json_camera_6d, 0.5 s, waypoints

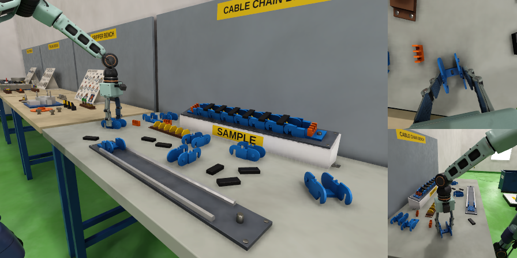R -391 -41 1066, -3 96 26, -30 24 -92, 61. Base. Camera 282, 2 -96 -26
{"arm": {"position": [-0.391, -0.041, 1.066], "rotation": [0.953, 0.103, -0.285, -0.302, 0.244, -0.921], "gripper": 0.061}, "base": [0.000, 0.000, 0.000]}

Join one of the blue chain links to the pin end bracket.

{"arm": {"position": [-0.390, -0.041, 1.066], "rotation": [0.953, 0.102, -0.286, -0.302, 0.246, -0.921], "gripper": 0.047}, "base": [0.000, 0.000, 0.000]}
